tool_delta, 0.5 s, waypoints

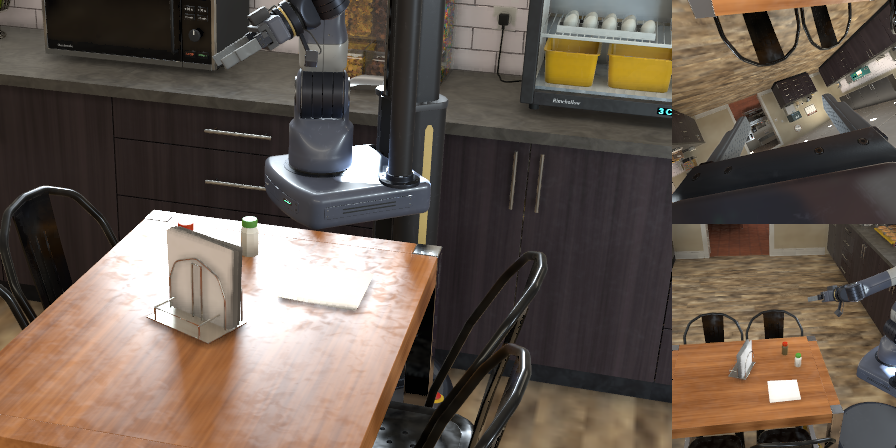R -189 511 1967, -82 48 -30, 24 -20 -95, 99. Camera 846, 1 39 92, 100 -3 0

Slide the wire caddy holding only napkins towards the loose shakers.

R529541549506535522499
